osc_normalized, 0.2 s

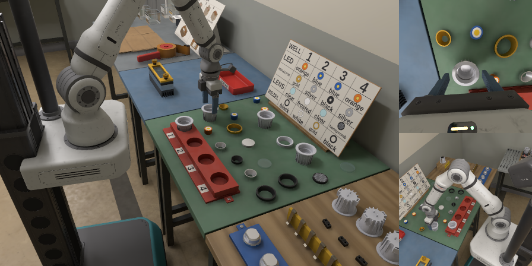R 494 186 65, 0 0 -100, 18 -98 0, 78. Base. Camera 208 -900 727, 18 80 -58, 98 -22 1

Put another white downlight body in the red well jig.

[-0.002, -0.004, -0.040, 0.000, 0.000, 0.000, -0.11, 0.000, 0.000, 0.000]
